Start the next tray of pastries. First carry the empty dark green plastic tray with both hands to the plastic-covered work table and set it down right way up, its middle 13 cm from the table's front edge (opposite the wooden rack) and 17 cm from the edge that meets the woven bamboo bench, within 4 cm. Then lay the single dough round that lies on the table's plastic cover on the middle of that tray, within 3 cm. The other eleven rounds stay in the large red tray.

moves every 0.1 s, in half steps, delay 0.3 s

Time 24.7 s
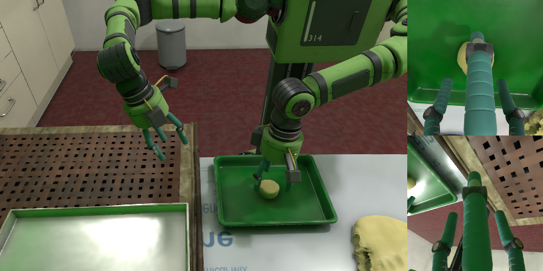C541 R480622384534594502406535496061e455566453 L541637371496600494584507553075e606563399

L511454520
hold
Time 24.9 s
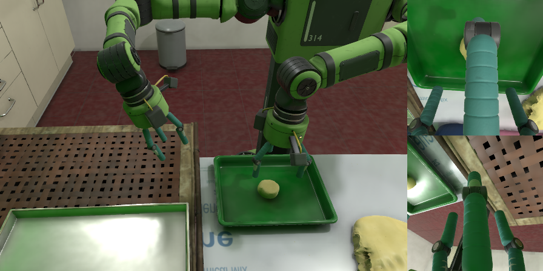C541 R480622384535594502406535496061e455566453 L542626373496600494584507553102e609556398

hold
hold
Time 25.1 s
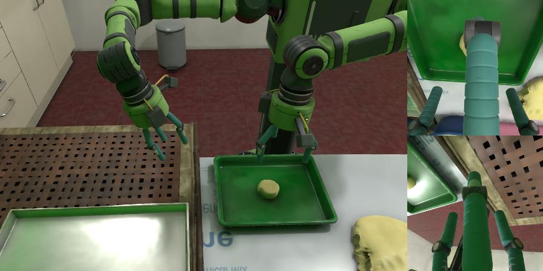C541 R480622384534594502406535496061e455566453 L543618376496600493584507553102e612551398

hold
hold
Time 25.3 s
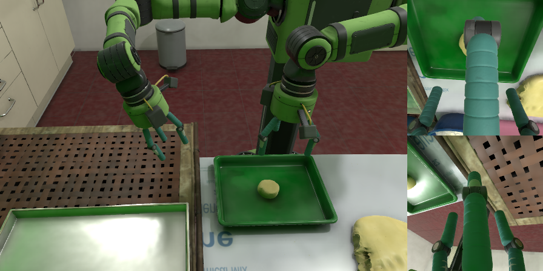C541 R480622384534594502406535496061e455566453 L544616377496600494584507553102e613549398

hold
hold
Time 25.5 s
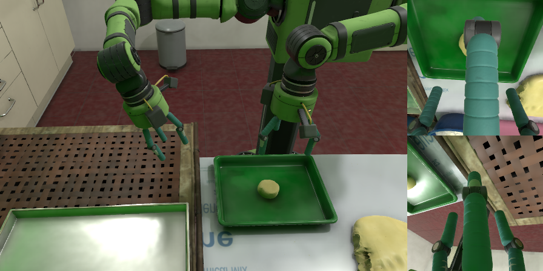C541 R480622384534594502406535496061e455566453 L544616377496600494584507553102e613549398

hold
hold
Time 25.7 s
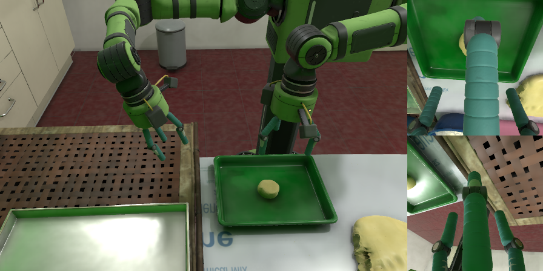C541 R480622384534594502406534496061e455566453 L544616377496600494584506553102e613549398

hold
hold
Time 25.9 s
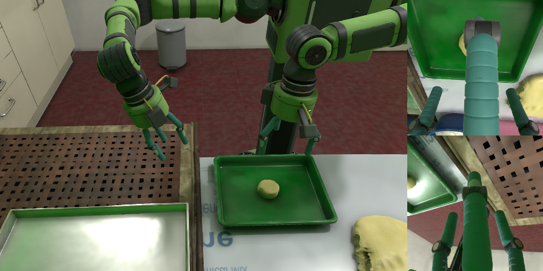C541 R480622384534594502406534496061e455566453 L544616377496600494584506553102e613549398

hold
hold
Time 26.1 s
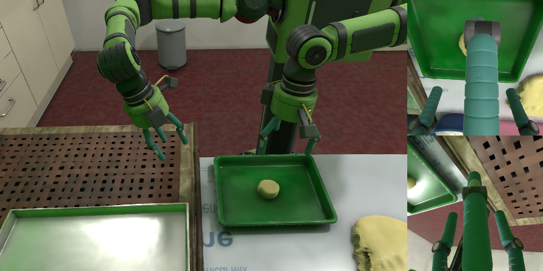C541 R480622384534594502406534496061e455566453 L544616377496600494584506553102e613549398

done
